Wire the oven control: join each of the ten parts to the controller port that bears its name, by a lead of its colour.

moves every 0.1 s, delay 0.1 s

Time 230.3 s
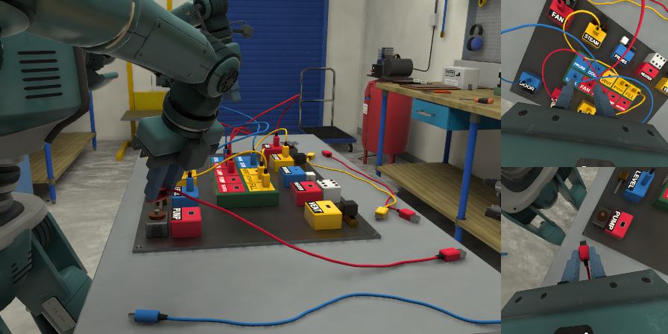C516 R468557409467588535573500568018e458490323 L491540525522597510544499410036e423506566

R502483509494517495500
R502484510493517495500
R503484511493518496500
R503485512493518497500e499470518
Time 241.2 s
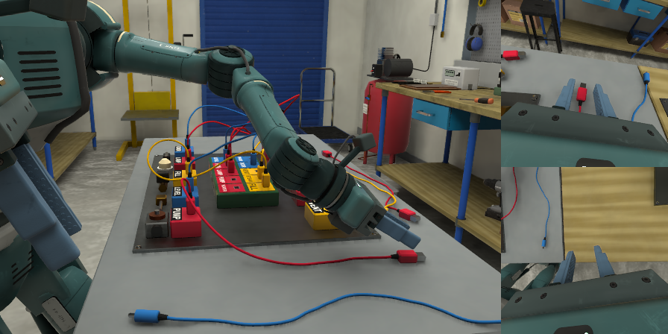C516 R470540326540591514532500405036e385528302 L564579414585553502503500400029e491521476

L499514500
L500509500
L500506500
L500503500
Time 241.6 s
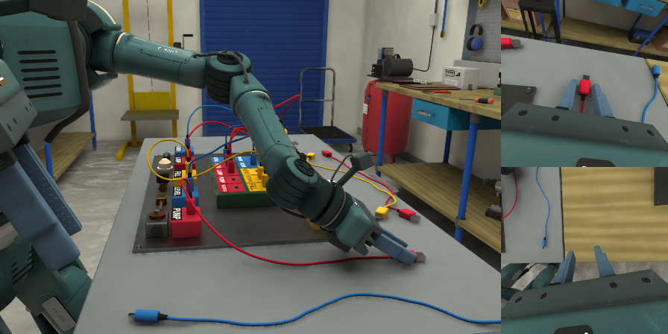C516 R470540326540591514532500405036e385528302 L563585414585553502503500400029e490523475

hold
hold
L500502500500500500471
hold
hold
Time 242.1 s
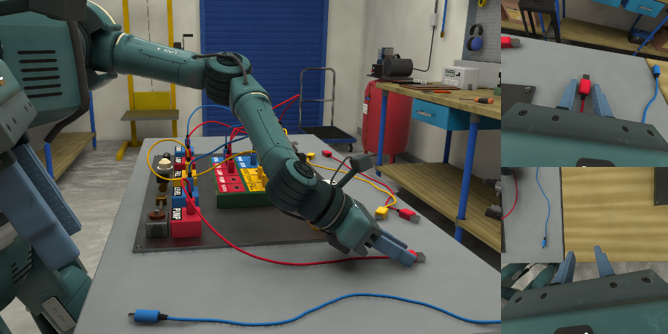C516 R470540326540591514532500405036e385528302 L563585414585552502503500400022e490523475

hold
hold
hold
L500488503500499508500
L498472505500499514500
